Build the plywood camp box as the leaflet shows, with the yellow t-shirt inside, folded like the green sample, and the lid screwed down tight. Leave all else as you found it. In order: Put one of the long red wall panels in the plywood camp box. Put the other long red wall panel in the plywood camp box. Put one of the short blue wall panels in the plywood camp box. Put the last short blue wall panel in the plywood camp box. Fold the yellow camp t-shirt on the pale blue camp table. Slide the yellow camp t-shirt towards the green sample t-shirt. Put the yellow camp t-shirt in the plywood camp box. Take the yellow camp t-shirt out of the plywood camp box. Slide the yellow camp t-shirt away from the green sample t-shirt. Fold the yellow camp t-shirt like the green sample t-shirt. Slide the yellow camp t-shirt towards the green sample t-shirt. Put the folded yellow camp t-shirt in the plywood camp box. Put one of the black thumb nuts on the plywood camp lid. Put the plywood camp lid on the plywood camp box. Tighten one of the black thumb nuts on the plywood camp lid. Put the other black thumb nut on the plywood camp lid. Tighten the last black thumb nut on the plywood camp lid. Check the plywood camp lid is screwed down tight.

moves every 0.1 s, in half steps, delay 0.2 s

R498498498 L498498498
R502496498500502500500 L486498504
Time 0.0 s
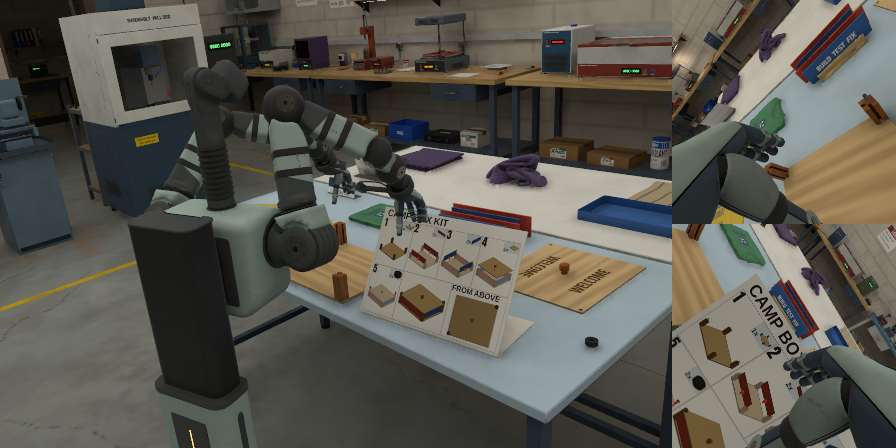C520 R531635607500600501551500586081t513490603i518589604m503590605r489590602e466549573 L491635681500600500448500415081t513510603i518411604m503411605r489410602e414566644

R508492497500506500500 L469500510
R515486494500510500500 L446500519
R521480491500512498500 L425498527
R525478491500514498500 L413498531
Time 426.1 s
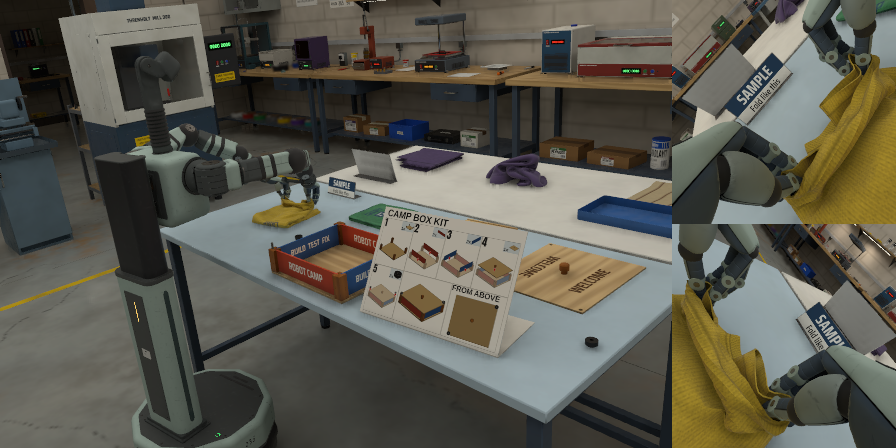C520 R454690846489599511532493595000t513533606i520543606m504544606r489538602e450622750 L426690866513599492415507447000t512465604i519458606m504455604r490462602e340607839

hold
hold
R498496498
hold
hold
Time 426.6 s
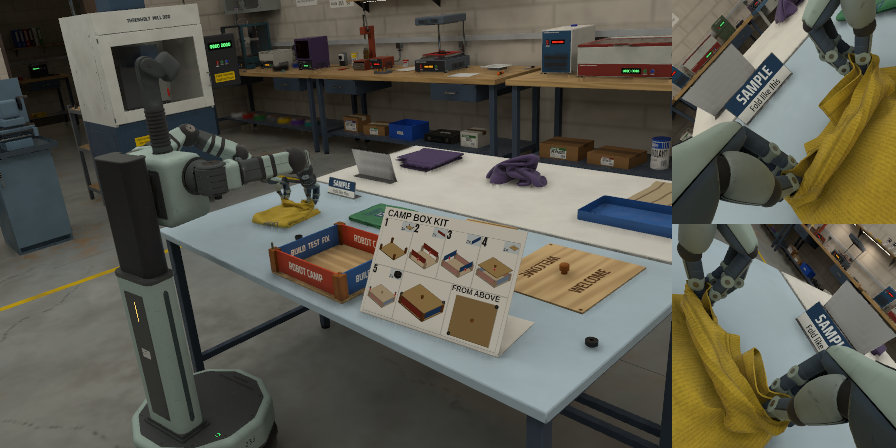C520 R454690846489599511532493595000t513533606i520543606m504544606r489538602e450622750 L426690866513599492415507447000t512465604i519458606m504455604r490462602e340608839

R500498498
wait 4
R498502498 L498502498
R498508498 L500506500
R500514500500502500500 L500512500
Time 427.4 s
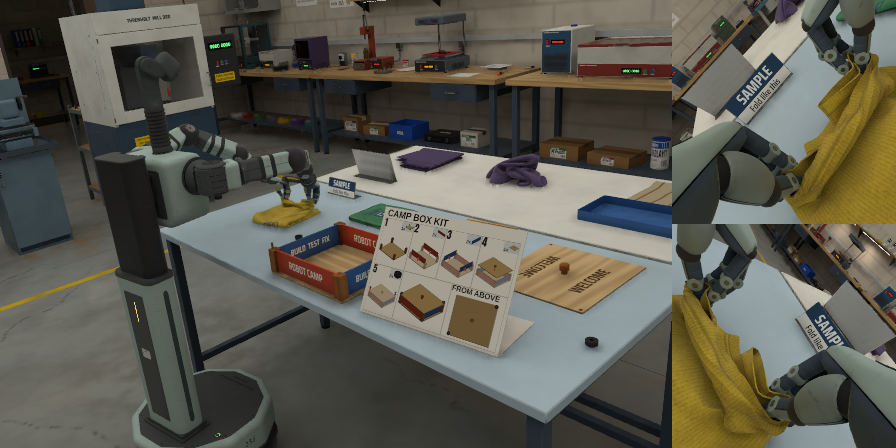C520 R454690846489599511532493595000t513533606i520543606m504544606r489538602e450622750 L426690866513599492415507447000t512465604i519458606m504455604r490462602e340607839

R500516500 L500516500
R498514500 L498512502
R500510498 L498508502
L498504498
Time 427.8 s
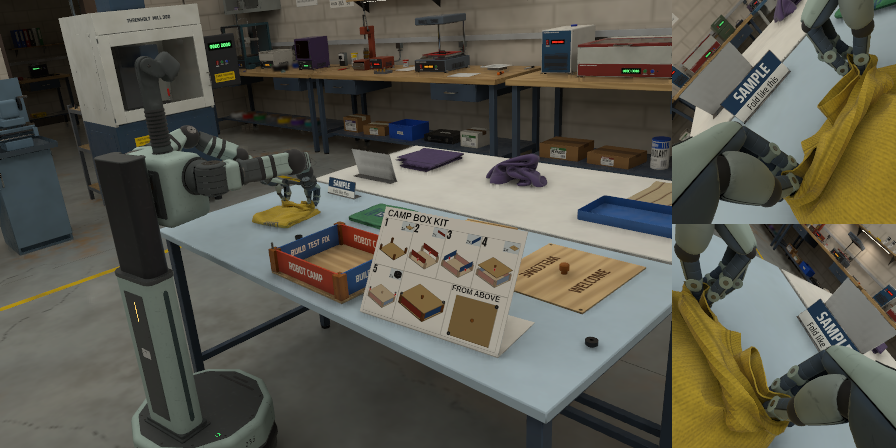C520 R454692846489599511533493594000t513533606i520543606m504544606r489538602e449624751 L426693867513599492415507447000t512465604i519458606m504455604r490462602e341609839

hold
hold
hold
hold
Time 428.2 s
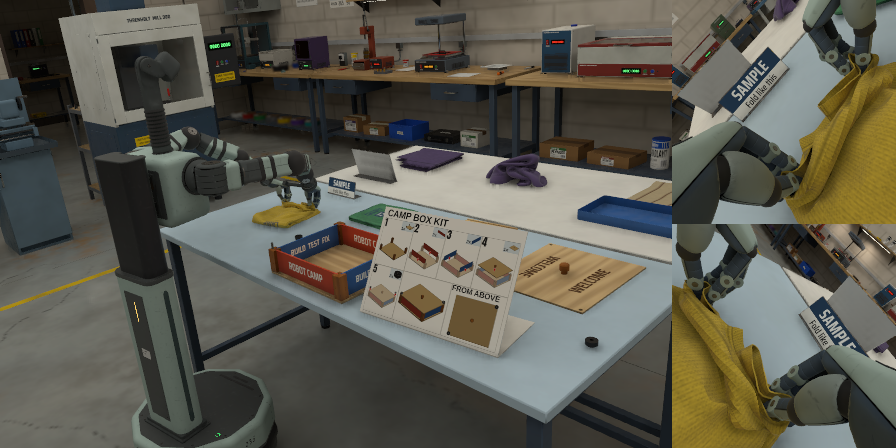C520 R454694846489599511533493594000t513533606i520543606m504544606r489538602e449624751 L426694867513599492415507447000t512465604i519458606m504455604r490462602e341610839

hold
R500498500t502526488 L500498500502498498500t503480491i497514494
R500498502502500500500t501517493i497494497m500497498r500506501 L500498502503498496500t502488494i498507497m499499499r499495501
R502500504506500497500t500499498i499508500m499508499r499511501 L502500504503500496500t501505499i499491501m499491501r499488501
R504500503508502497500t500487499i499515501m499516500r499519501 L503500506503500494500t501516500i500483500m499487501r499482500
R504498503508502497500t500484499i499516499m500515499r500517500 L505500505503498494500t502517500i499481500m500486501r500486500
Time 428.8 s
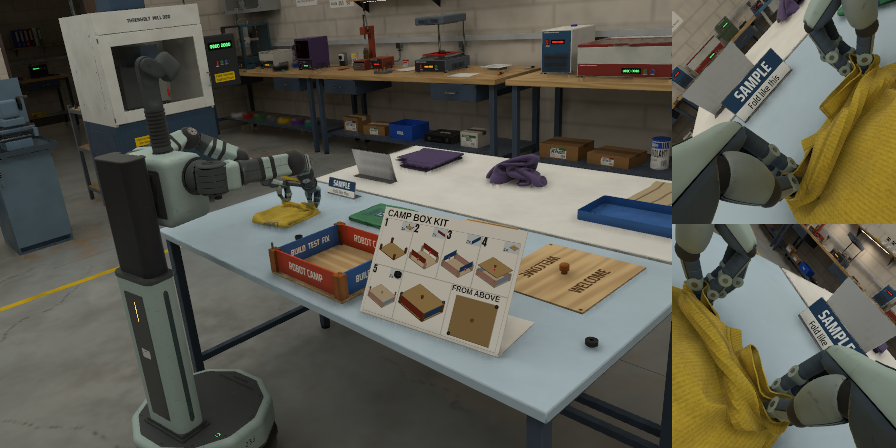C520 R455694847489599512533492594000t513533606i518544606m504545606r489541602e449625751 L427694868515599493416509446000t512465604i518458605m504455604r489459602e341611839

R505498505508500497500t500485500i499512499m500510500r501511499 L503498506505498493500t500514501i499485499r501493499
R505500505508500497500t500493500i500505499r501506499 L505498505505500493500t500506500i500493499r501493500
R505500505508502499500t500498500m500501500 L503500506503500494500i500498499
R503498506508502499500 L505500505503498492500r500496500
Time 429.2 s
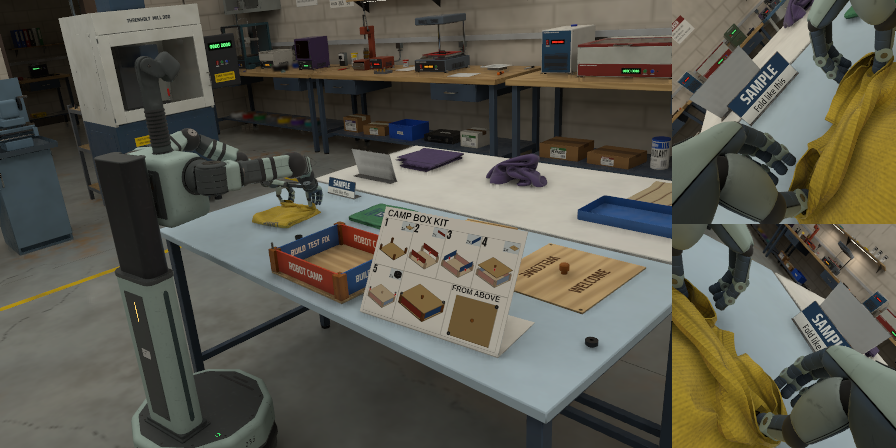C520 R456694849492598518533486593029t513518605i517560605m503560605r489559602e449626750 L428694869520598497417515446029t513481604i517439606m503440605r490444602e341612839

R505498505508500497500 L503498506505498491500i500501500
R504500503508500497500 L503498506505498493500
R504498503508502497500 L503500506505498493500
R505498505508502497500 L505500505505500493500
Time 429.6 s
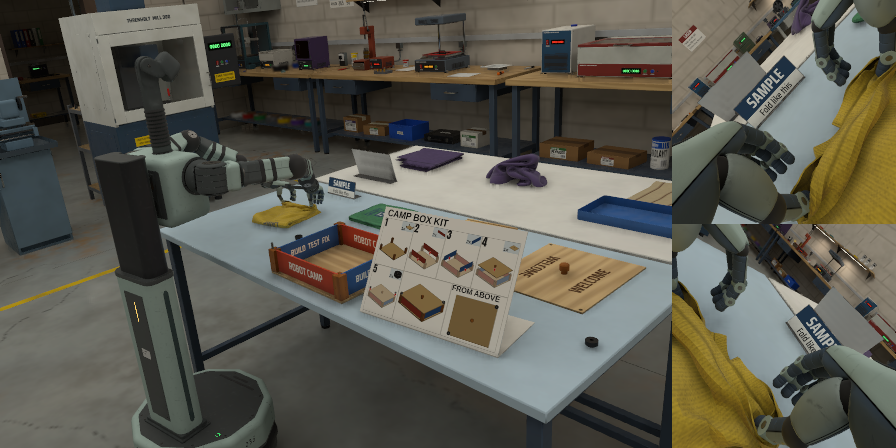C520 R458694850493597523533480592031t513518605i518561605m503561605r489561602e450627750 L429694871525597499419521446030t513482604i517439605m503439605r490439602e340614840

R505500505508500497500 L503498506505500493500
R502500504506500497500 L502498504503498494500
R502498502504500500500 L502500502502498496500
R500498500502500500500 L502498502
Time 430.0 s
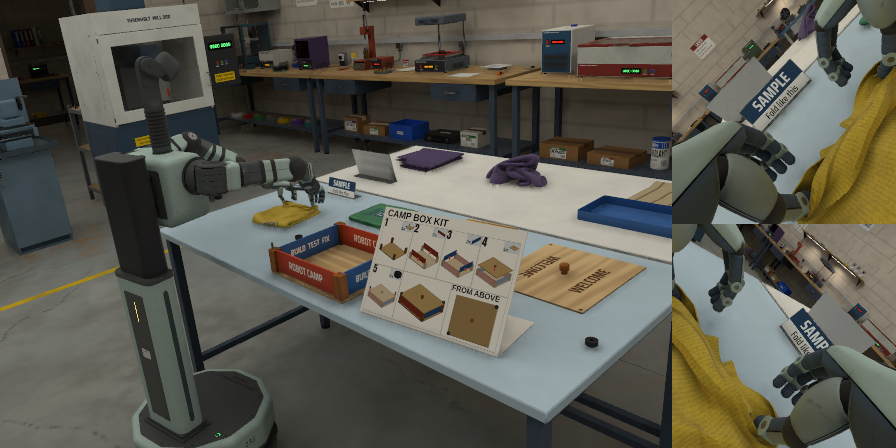C520 R459694852495596529533475591031t513518605i518561605m503561605r489561602e450629749 L431694873530595503420526446030t513482604i517440605m503439605r490439602e340616840

hold
hold
hold
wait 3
R498498496
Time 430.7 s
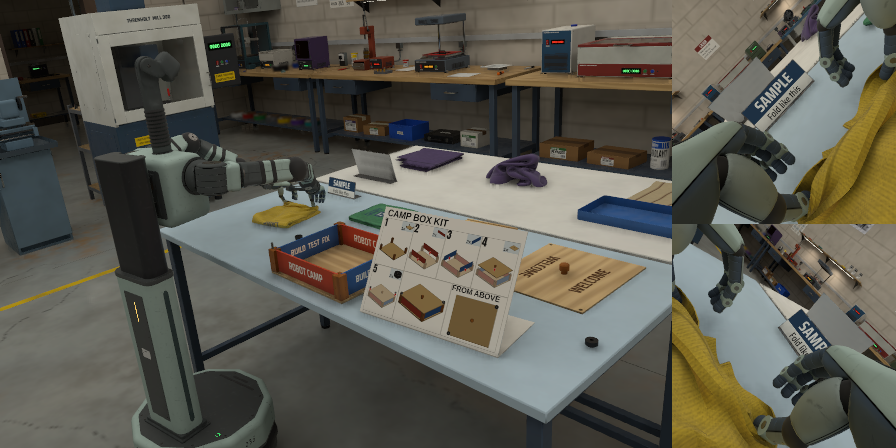C520 R459694853496595530534473590031t513518605i518561605m503561605r489561602e450629749 L431694873531595503421528446030t513482604i517440605m503439605r490439602e340616840

hold
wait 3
R500490500498500500500 L498490498498500502500
R500482500494500503500 L500482500497502504500
R500472502490500503500 L502472500495502509500
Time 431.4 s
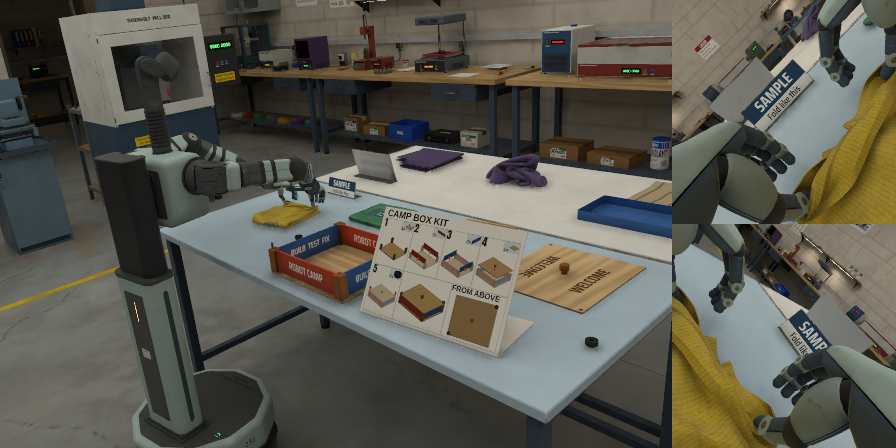C520 R459694852496595530534473590031t513518605i518561605m503561605r489561602e450629749 L431694873531595503421528446030t513482604i517440605m503439605r490439602e340616840

R500466502488498503500 L502466502493502513500
R500462502486498504500 L502462502491504513500
R502464502487498506500 L502464502491504513500
R500470504488498503500 L502468502493502511500
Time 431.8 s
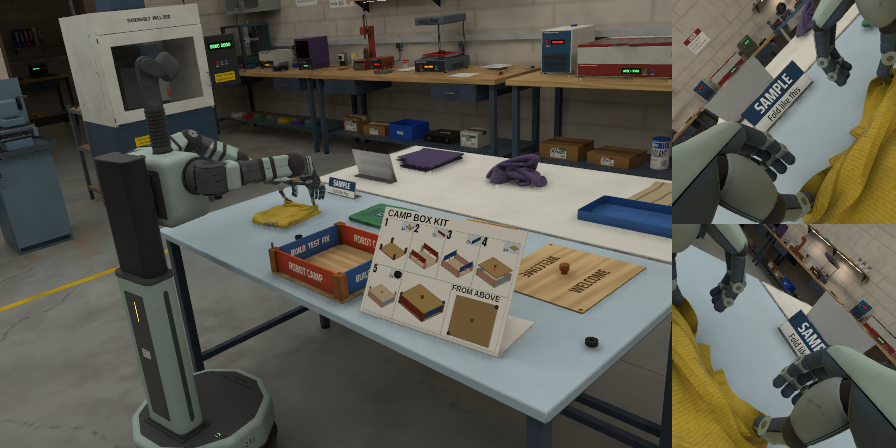C520 R459689853493597524533480592031t513518605i518561605m503561605r489561602e448625752 L432689874525597500418521446030t513482604i517440605m503439605r490439602e341612839

R500480502492498501500 L500478500497500506500
R500488498496500500500 L498488500498500504500
hold
hold
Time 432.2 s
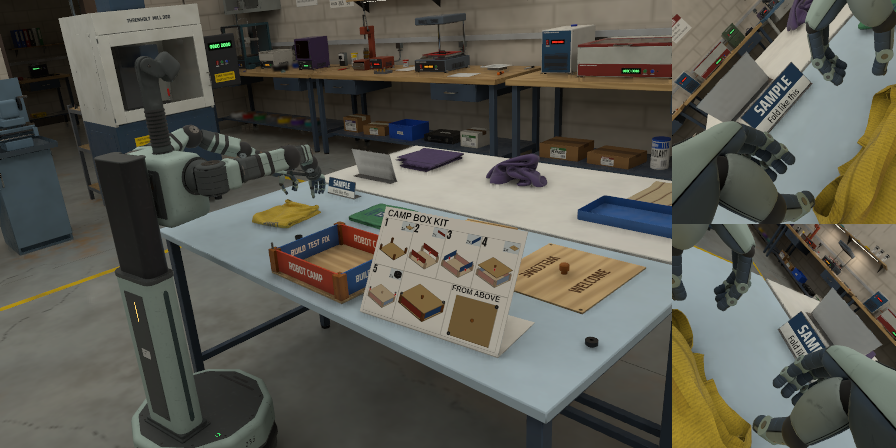C520 R460683854491598515533488594031t513518605i518561605m503561605r489561602e445620756 L432683874517598494416512447030t513482604i517440605m503439605r490439602e344608837

hold
R498504496496500500500t500498500i500502500m500502500r500502500 L497504494498500502500t500502500i500497500m500498500r500497500
R495510493492498503500t500495500i500505500m500505500r500506500 L495508493495502507500t500506500i500494500m500494500r500494500
R493516491487498506500t500492500i500508500m500508500r500509500 L495514491493502511500t500509500i500491500m500491500r500491500
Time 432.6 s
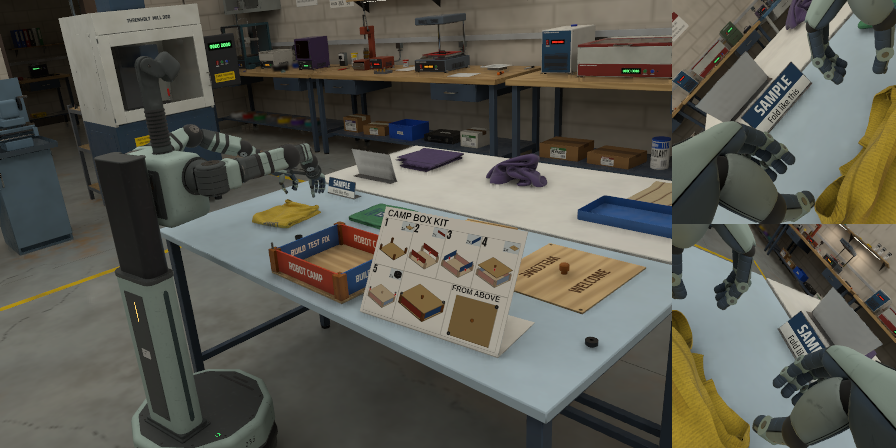C520 R460683854490598515533489594031t513518605i518561605m503561605r489561602e445620756 L432683874516598494416511447030t513482604i517440605m503439605r490439602e344608836

R491522489483498506500t500490500i500510500m500510500r500510500 L495520489492502515500t500510500i500490500m500490500r500490500
R488524487481496506500 L494524487490502515500
R490524485483496506500 L493524489490502515500
R490524487486498504500e439530542 L493524491493502513500
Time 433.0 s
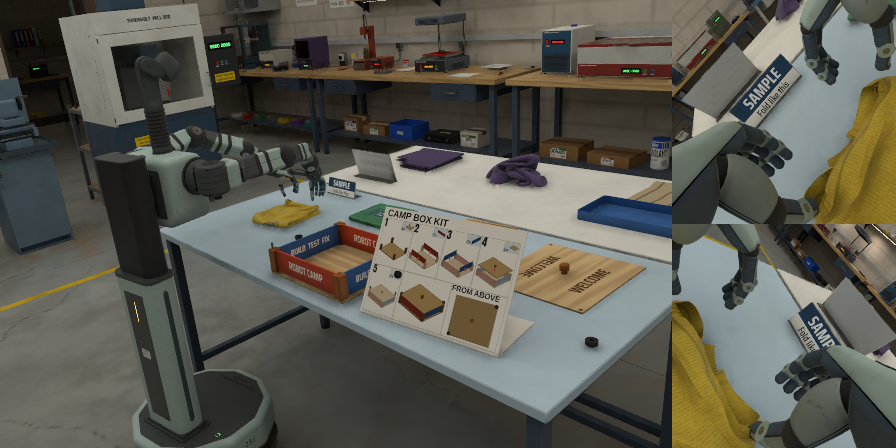C520 R459686852487599505532499595045t513511605i518569605m503569605r489569602e440620761 L431686873508599489415501448047t513490604i518431605m503431605r490430602e348610835

R493524489490500503500e442534535 L495524491497502508500
R493524491e462530521 L495524493
R495522493 L495524495
R497520492 L498520496500500500500
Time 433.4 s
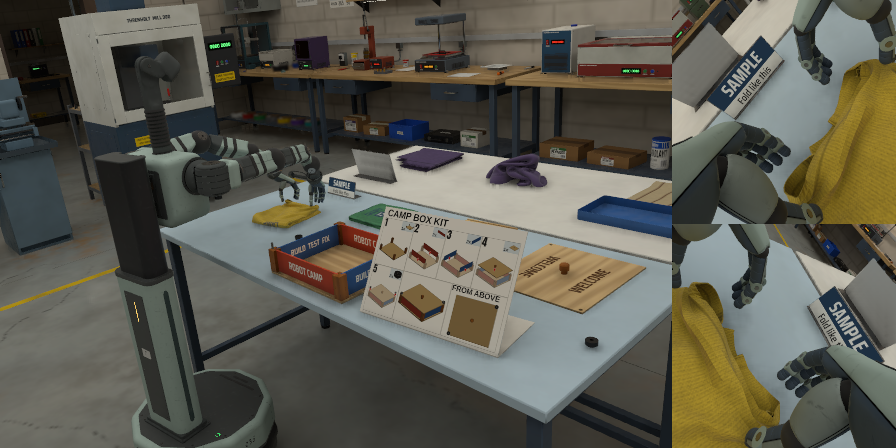C520 R458692851483598495530510595054t513506605i518573605m503573605r489573602e429625769 L430692871499599483414490449054t513494604i518427605m503427605r490427602e353615832

R497514492 L498514498
hold
L498500496
hold
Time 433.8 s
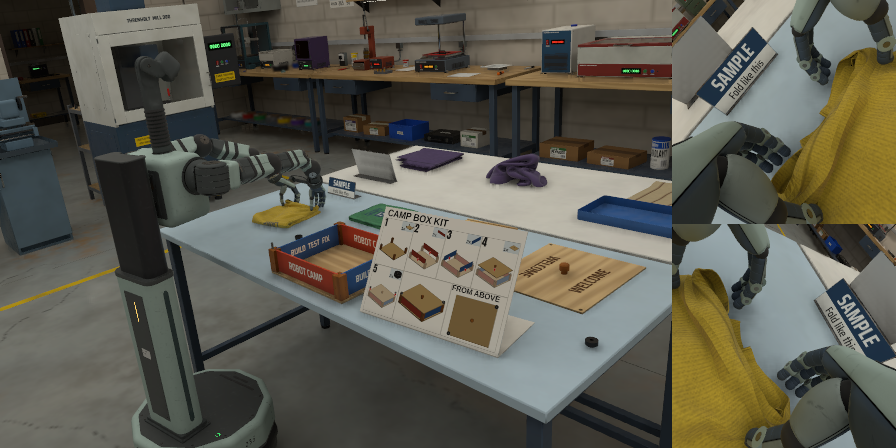C520 R458697851483598494530511595054t513506605i518573605m503573605r489573602e426629770 L430697871499598483414490449054t513494604i518427605m503427605r490427602e353618831

hold
R497498492
hold
L496496497
hold
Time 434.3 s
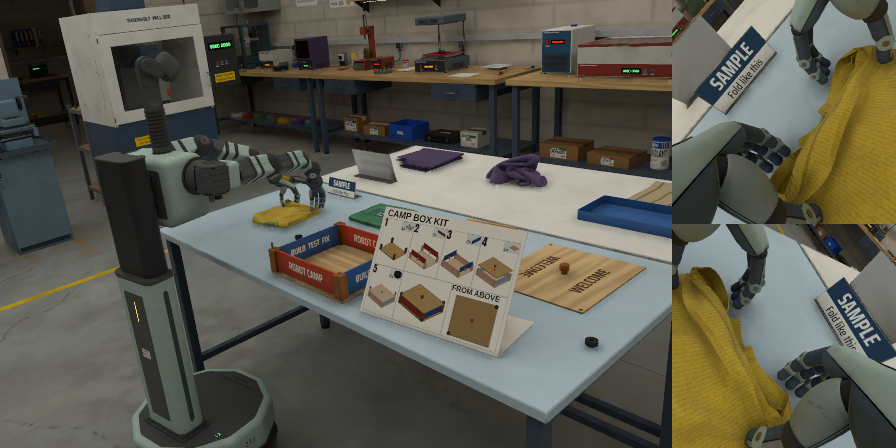C520 R458697851483598494530511595054t513506605i518573605m503573605r489573602e426629770 L430697871499599483414490449054t513494604i518427605m503427605r490427602e353618831

hold
L498498496
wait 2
R495498491 L498500496
R495500491e511496495
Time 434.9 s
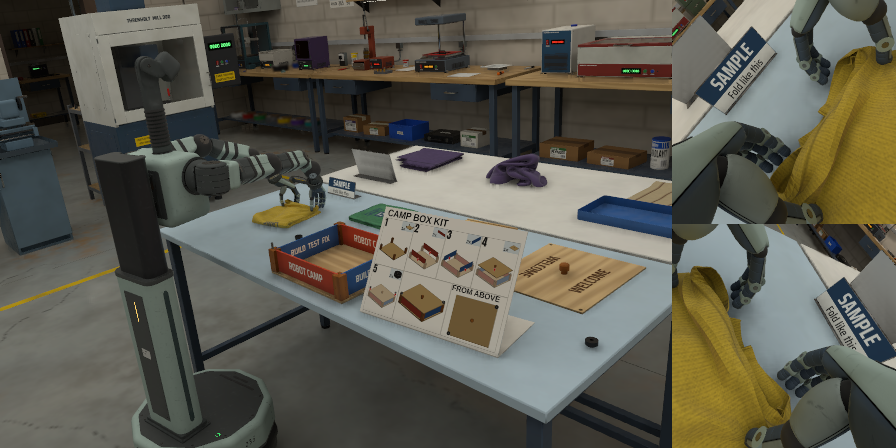C520 R458697851483598494530511595054t513506605i518573605m503573605r489573602e426629770 L430697870499599483414490449054t513494604i518427605m503427605r490427602e353618831

R495502491e519494490 L495502495
R495502489e519494490 L495504495
R493502489e513498492 L495504495
R493502489e509500493 L495504495
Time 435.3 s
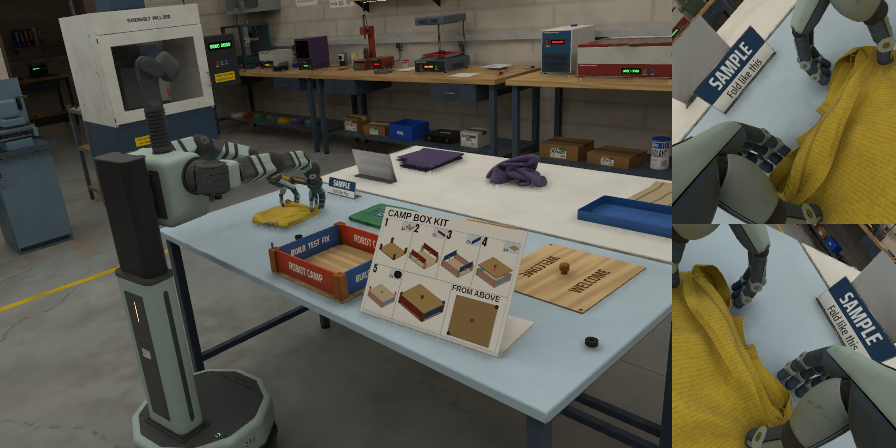C520 R457698850483598494530511595054t513506605i518573605m503573605r489573602e429628769 L430698870499599483414490449054t513494604i518427605m503427605r490427602e353618831

R493504489500500498500t500499500e505504495 L493504495
L496502497
Lt500501501
hold
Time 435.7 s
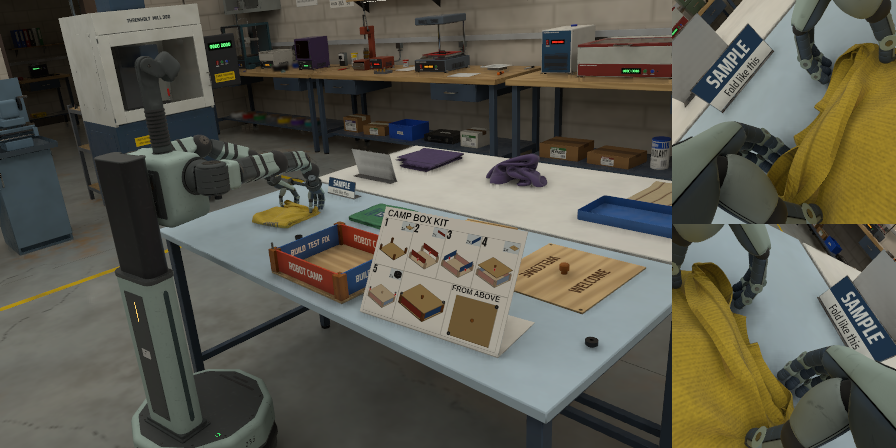C520 R457699849484599494530510595054t513506605i518573605m503573605r489573602e432627767 L429699870499599483414490449054t513494604i518427605m503427605r490427602e353618832

hold
hold
Lt499500500
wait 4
Lt500501499
hold
hold
hold
Rm500501501 Lm500500501
hold
hold
hold
Lt500500501
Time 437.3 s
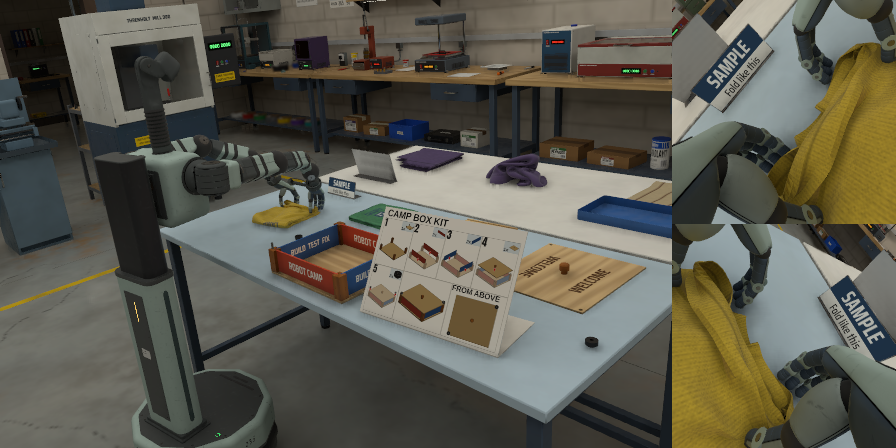C520 R457699849484599494530510595054t513506605i518573605m503573606r489573602e432627767 L429699870499599483414490449055t513495604i518427605m503427606r490427602e353618832

hold
Lt500499501
Rm500501500
Lm500500499
hold
Lt500500499
Rm500501500
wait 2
Lm500500501
Lt500501500
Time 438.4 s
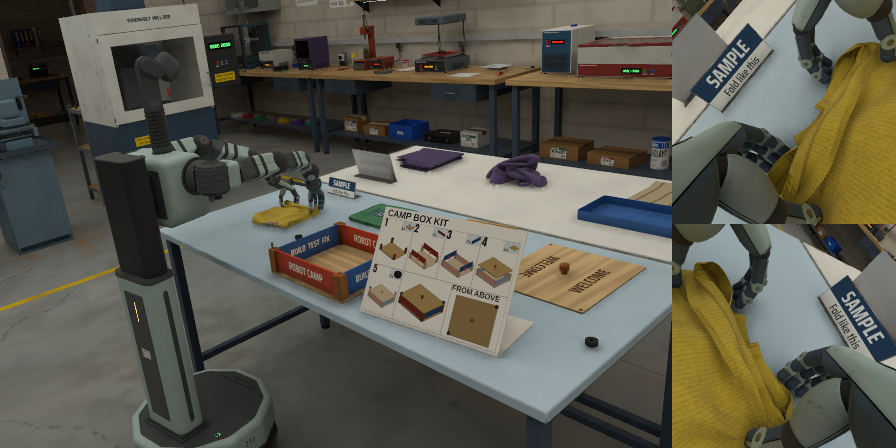C520 R457699849484599494530511595054t513506605i518573605m503573605r489573602e432627767 L429699870499599483414490449054t513494604i518427605m503427605r490427602e353618832

hold
hold
Lm500499500
hold
Lt500500501
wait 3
Rt500499499
hold
Lt499500499
hold
hold
Rt500500501
Lm500499500
hold
hold
Lm500498500
Lt500501500
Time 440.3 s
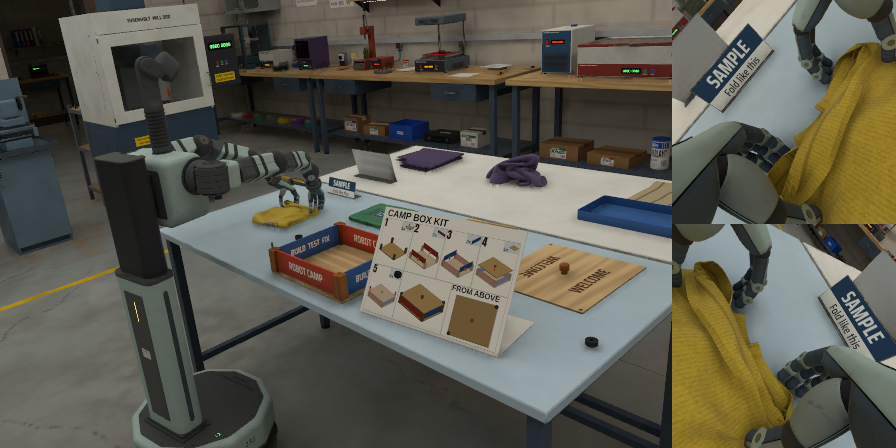C520 R457699849484599494530511595055t513506605i518573605m503573605r489573602e432627767 L429699870499599483414490449055t512494604i518427605m503427605r490427602e353618832

hold
hold
Lt500500501
hold
Lm500500501
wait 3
R497500494
Lt500500499m501500499
hold
R497502494 L498504496
R497504494 L498504496
L498504496m499500501
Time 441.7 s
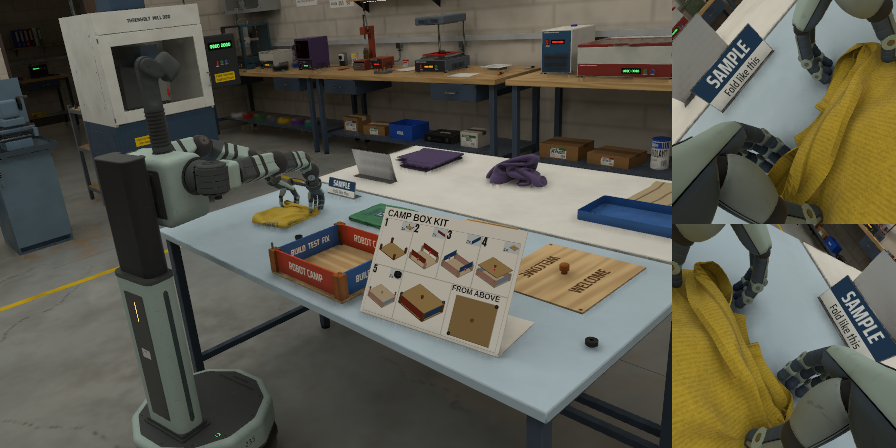C520 R457699849484599494530510595055t513506605i518573605m503573605r489573602e432627767 L429699870499599483414490449055t513494604i518427605m504427605r490427602e353618832

hold
R497504494 L498504496498500502500
hold
hold
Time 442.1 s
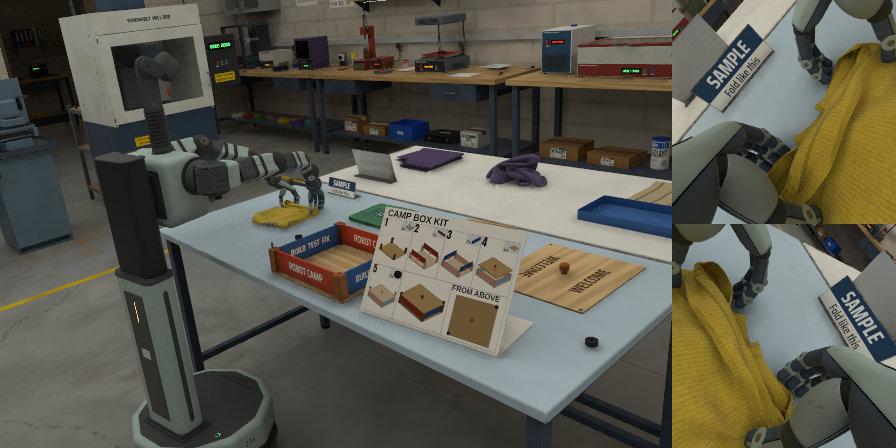C520 R457699849484599494530510595055t513506605i518573605m503573605r489573602e432627767 L429699870499599483414490449055t513494604i518427605m504427605r490427602e353619832

Rm500502501
hold
Lt500500501
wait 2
R495504493t500503500i500496500m500497500r500496500 Lt500496500i500503500m500503501r500503500
R495504491t500505500i500494500m500495500r500495500 L493506495t500497499i500505500m500505500r500505500
R495506491r500495500 Lr500505500
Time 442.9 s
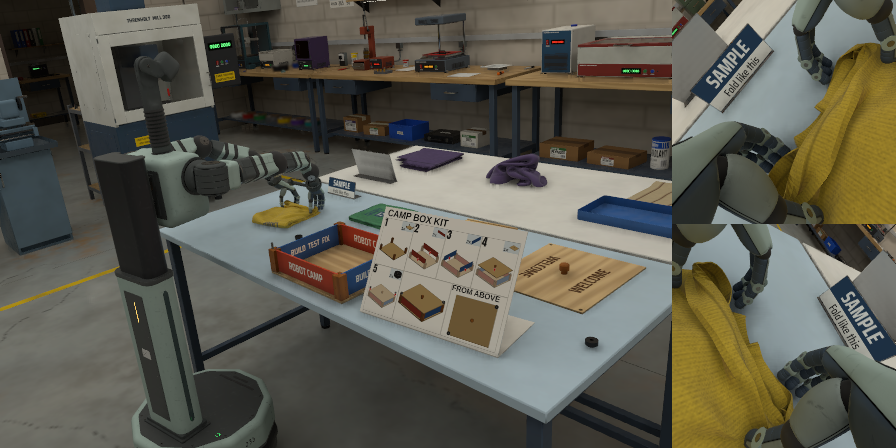C520 R457699849484599495530510595054t513506605i518572605m504572605r489573602e432627767 L429699870499599483414490449055t512494605i518427605m503427605r490427602e353619831

R495504491t500505500i500495500m500495500r500495500 L493506493t500496500i500505500m500505500r500505500
R493504491i500495500m500495500r500495500 L493504493t500495500i500505500m500505500r500505500
Rt500505500i500495500r500495500 L493504493t500494500i500505500r500505500
R495504493i500495500m500496500r500495500 Li500505500m500504501r500505500
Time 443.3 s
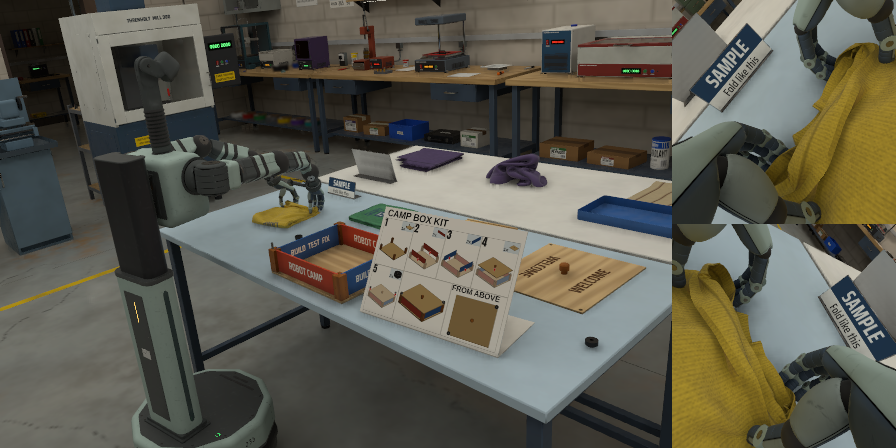C520 R456699848484599494530510595045t512509605i518566605m504567605r489566602e434627766 L429699869499599483415490449046t512491604i518433605m504432605r490433602e353618832

R493504493t501505500i500495500m500496501r500495500 L495504495t500495500i500505500m500504501r500505500
R493504493t501505500i500495500m500496501r500495500 L495504493i500505500m500504500r500505500
R493504493t501505500i500495500m500496500r500495500 L493504493t500495500i500505500m500505500r500505500
Rt501505500i500495500m500495500r500495500 L495504495i500505500m500505500r500505500
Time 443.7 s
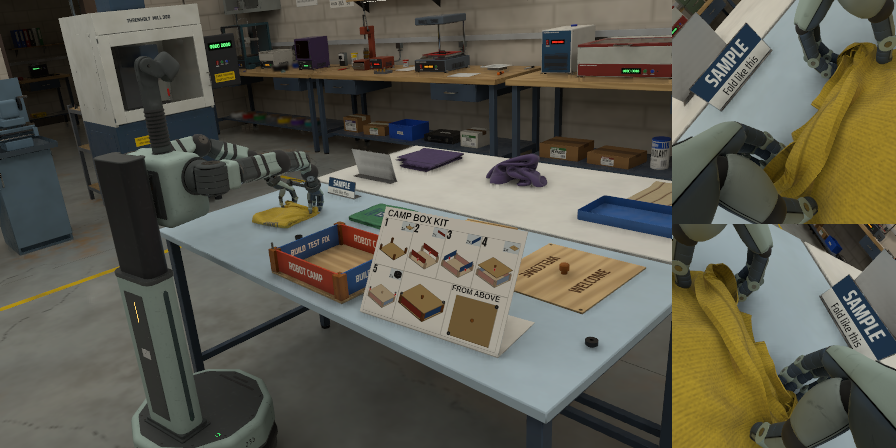C520 R456699847484599494530511595036t512512604i518560605m504562605r489560602e435626765 L428699869498598483415490449036t512487604i517440605m504437605r490439602e352618832

R495504495t501505500i500495500m500495500r500495500 L495504495t501496500i500505500m500504500r500505500
R495504495t501505500i500495500m500495500r500495500 L495504493t501495500i500506500m500504500r500505500
R495504493t501506500i500495500m500495500r500495500 Li500506500m500504500r500505500
Rt501506500i500495500m500495500r500495500 L497504494t501495500i500506499m500504500r500505500
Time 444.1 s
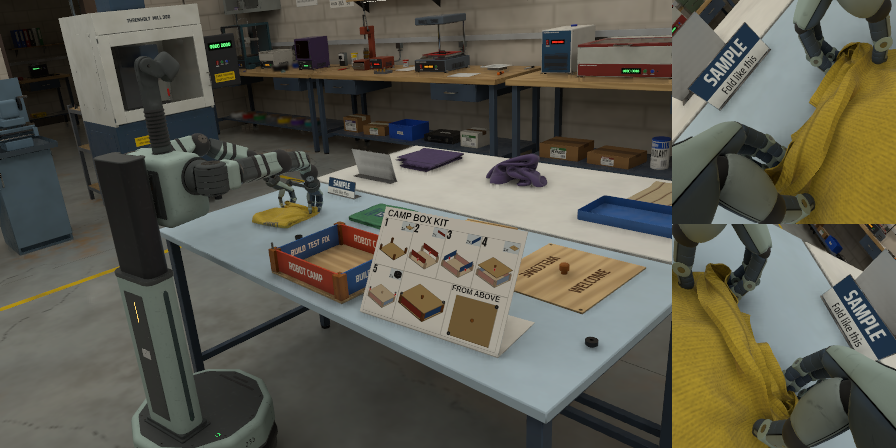C520 R455699847484599494530511595027t511516604i518554605m504557605r489554602e436626764 L428699868498598483415489449027t512483604i517445606m504442605r490445602e352617833

R493504495502498500500t501506500i500495500m500495500r500495500 L495504495t500495500i500507499m500504500r500505500
Rt501506500i500494500m500494500r500495500 L495504495t500494500i500507499m500504500r500505500
R495506495t501507500i500494500m500494500r500495500 L497506494t500494500i500505500m500505500r500505500
R495506495t501505500i499493500m500494500r500495500 L497506494t501494500i500505500m500505500r500505500
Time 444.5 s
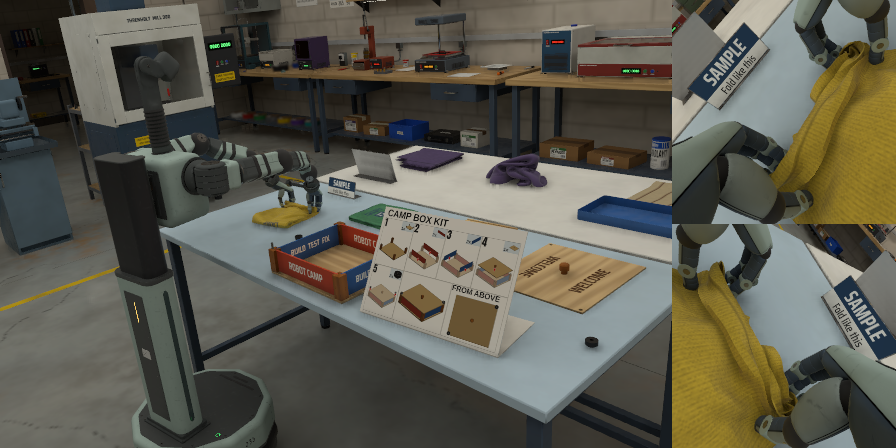C520 R455699846484599494530510595019t511519605i518549606m504552606r489548602e438625763 L427699867498598482415489449018t512480605i518452605m504447605r490451602e351616833

R495506495t501502499i499492498m500493499r500495500 L495506495t501498500i500505500m500505500r500506500
R493508495i500492498m500493499r500494500 L495506495i500506499m500506500r500506500
Rm500493498 L495508493i500507498m500506499r500506499
Rm500493499 Lm500507499
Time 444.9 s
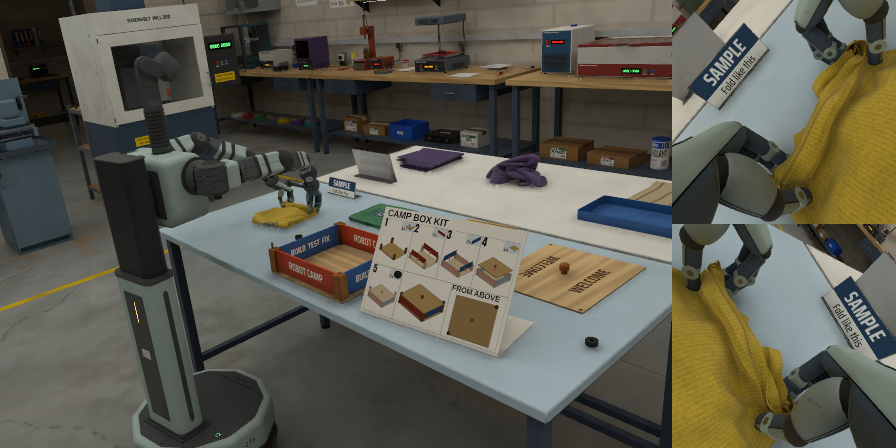C520 R454699845484599494529510595012t512520605i517541605m504547606r489543602e439625762 L427699867498598482415489449013t513478605i518455606m504451606r490457603e351616833

Rm500493499 Lm500507499
Rt500510499i499495498m500497499 Lm500506499
Rt502524494i498488495m500494496 Lt500494499i499501500m500503499
Rt503535487i497483491m501491494 Lt501482495i499507497m500505497
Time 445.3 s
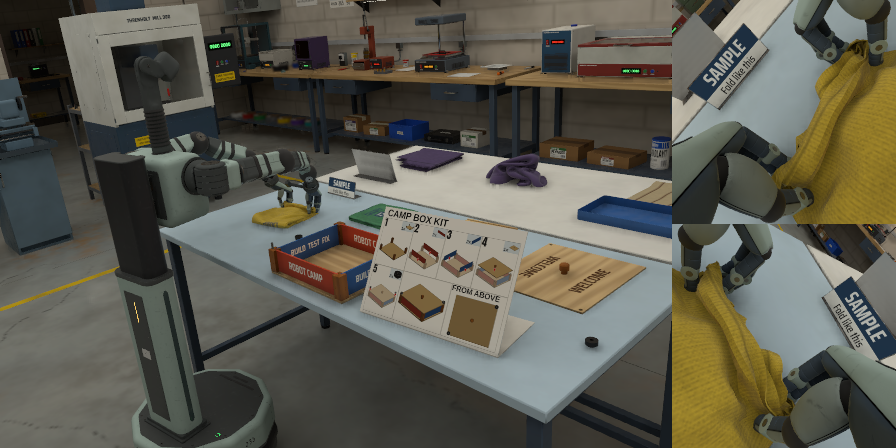C520 R454699845484599494529510595010t513518604i518540605m503542607r489539602e439625761 L427699866498598483415489449009t513480605i518459605m503457606r490462602e350615834

R498506496t504536484i497482489m501490494 Lt502470489i498515493m501508495
Ri498481489 Lt504463483i497519490m501511493
hold
Rt504533485 Lm500509495
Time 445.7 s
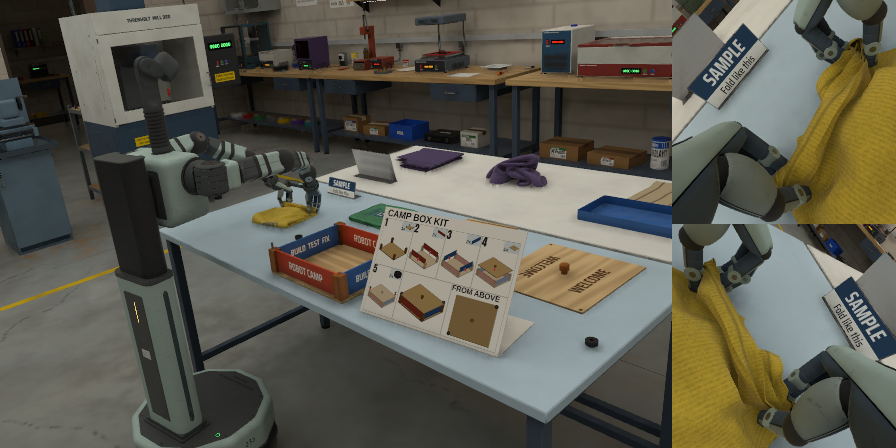C520 R454699845484599494529510595003t513524604i518539604m505540605r489539602e439625761 L426699866498598483415489449003t513476604i517462604m504459605r490462602e350615834

Rt504534484m501490494 Lt503465484i497518490
Lt503465483m500510495
hold
Rm502490495 Lt503465483i497519489
Lt504464483m502510495
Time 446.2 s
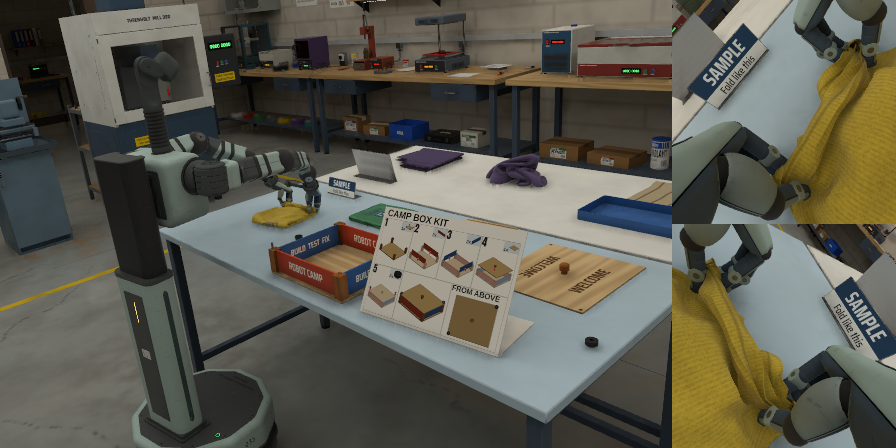C520 R454699845484599494529510595002t513525604i518539605m502540605r489539602e439625761 L426699866498598482415489449001t514475604i518461604m504460605r490462602e350615834

hold
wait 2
Rm501490494
Lm502510494
hold
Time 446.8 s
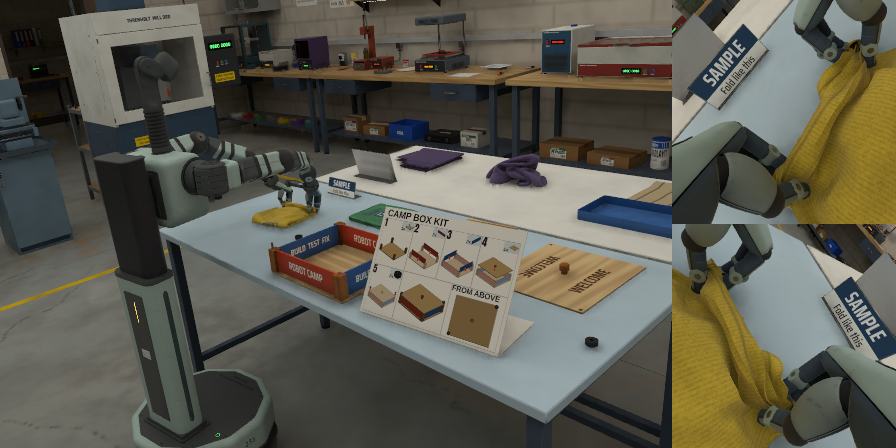C520 R454699845484599495529510595002t513524604i518539605m503540605r489539602e439625761 L427699866498598483415489449000t514474604i518460605m503461605r490462602e350615834

hold
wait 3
R498500496 L498502496
R496494497 L498494496502500498500e491502507
R495484495502502500500 L495486495
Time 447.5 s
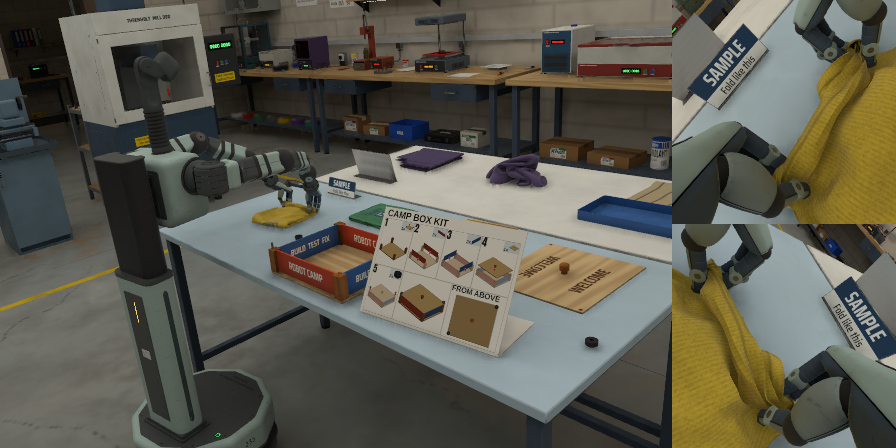C520 R454699845484599494529510595002t513524604i518539605m504540605r489539602e439625761 L426699866498598483415489449000t514473604i518460605m503461605r490462602e350615834

R495472493504502500500t504534484 L493476493502498498500
R495468491504500498500 L493468493502498498500
R497466492504500498500 L493466493502500496500
R497470492504500500500 L493470495502500496500
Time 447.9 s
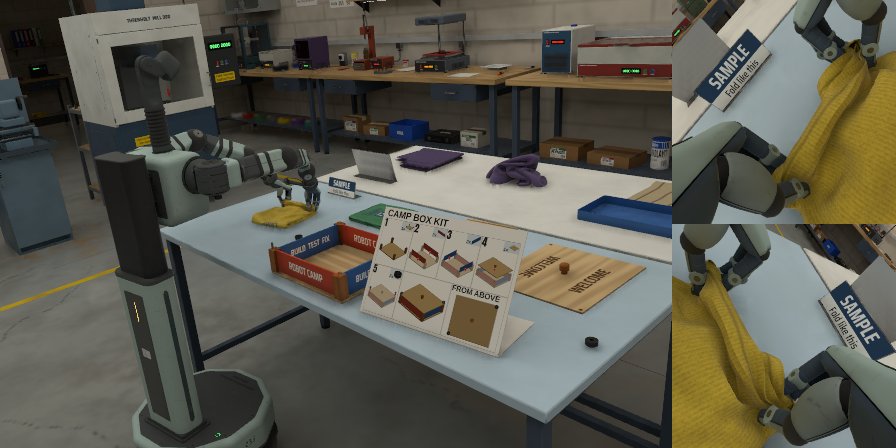C520 R453695845484599496530509595002t513525604i518539605m504540605r489539602e442622759 L426696866500599483415491448000t514473605i518460605m503461605r490462602e347613835

R495470495 L496470497502500498500
R495470493502500500500 L495470495502500498500
R495470493504502500500 L495470493
R497470492e509492489 L493470493502498498500
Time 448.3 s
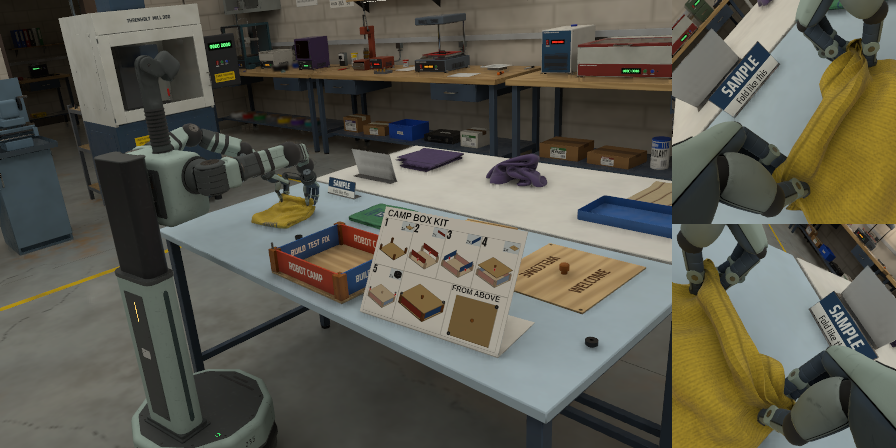C520 R453689844485599498530507595002t513525604i518539605m504540605r489539602e445618756 L425689865502599485415494448000t514473604i518459605m503461605r490462602e344607837

R495472493502500500500e505498493 L493472495504498498500
R495474495502500500500e502494498 L496476497502500498500
R498482496 L498482496
R498492496 L498490496
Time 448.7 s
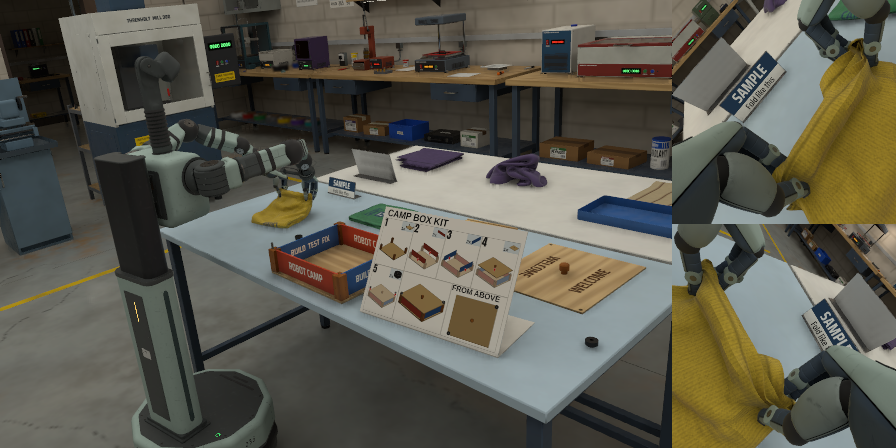C520 R452683843485599500531504595002t513525604i518539605m504540605r489539602e448615753 L424683864504599487415496448000t514473604i518459605m503461605r490462602e341603837

L498496498
hold
hold
R498498498502500498500
hold
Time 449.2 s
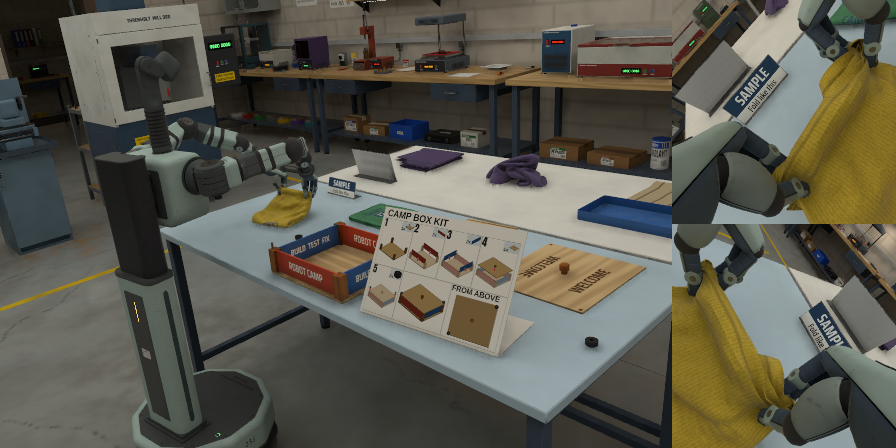C520 R452681842485599501531504595002t513525604i518539605m504540605r489539602e448614752 L424681864504599486415496448000t514473604i518459605m503461605r490462602e340601837

R500498496500500500500 L498500498
hold
hold
hold
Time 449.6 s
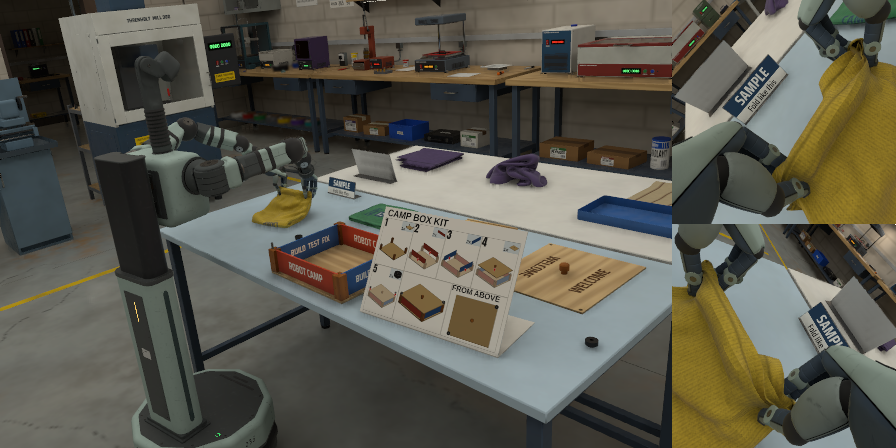C520 R452681842486599501531504595002t513525604i518539605m504540605r489539602e448613752 L424682864504599486415496448000t514473604i518459605m503461605r490462602e340601837

R495490495 L495490495502500498500
R493478489502500500500 L491478491
R488466483 L486466486
R485458480502500498500 L483458480502500498500
R485456480 L483454480
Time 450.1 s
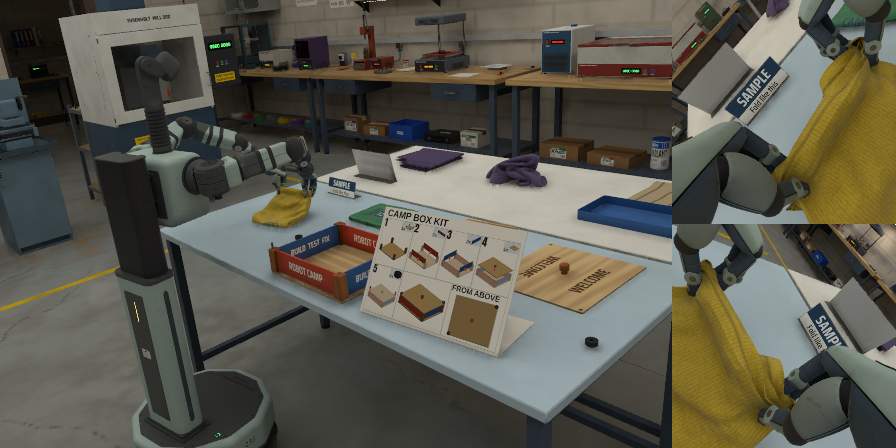C520 R451680842486599501531503595002t513525604i518539605m504540605r489539602e449612750 L423680863505599487415497448000t514473604i518459605m503461605r490462602e339599837

R485454480502500500500 L481454480502500498500
R485454480504500500500 L481456480
R485456478 L481456480500498498500
R485456478 L483454480
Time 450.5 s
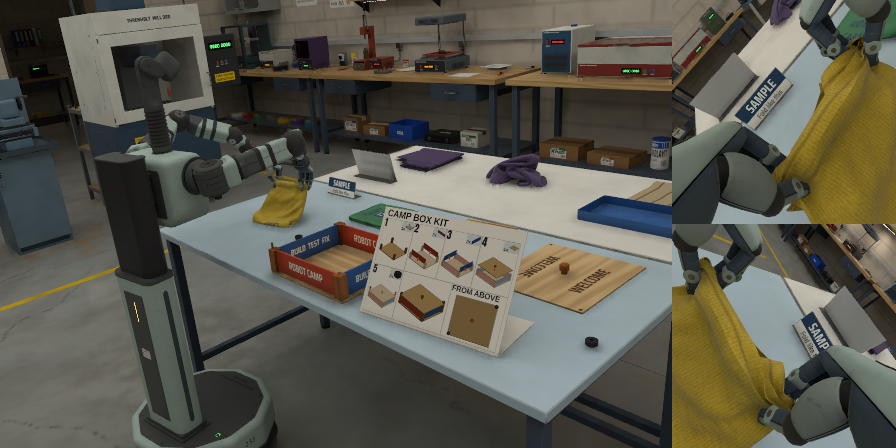C520 R449671838486599503531502595002t513525604i518540605m504540605r489539602e452607746 L420671859506599488415499448000t514472604i518459605m503461605r490462602e333592837

R483454478502500500500 L481454480502500498500
R483454478e504486485 L481454480
R483456480 L481456480500500500500
R485456480 L483456478
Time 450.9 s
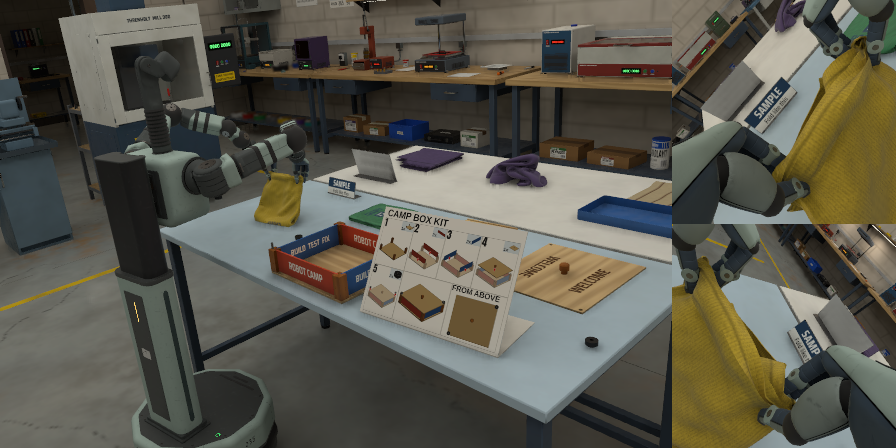C520 R446661833487599505532500595002t513525604i518540605m504540605r489539602e453601741 L417661855508599489415501447000t514472604i518459605m503461605r490462602e328585836

R483456478 L483456480
R481456478 L483456480
R481456480 L481456480
R480456482 L480456486
